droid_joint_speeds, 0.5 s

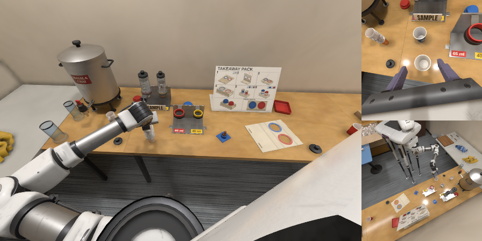R joints -55 84 92 130 126 78 -67, 721 -86 183, 54 -10 -84, -18 -98 0, 77. Torso joints 677. Base. Camera 240 -35 706, 60 -30 -74, -45 -89 0

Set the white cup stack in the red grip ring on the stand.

[0.03, -0.09, 0.15, -0.11, 0.16, -0.11, 0.03, 0.30, 0.000, 0.000, 0.000, 0.000]
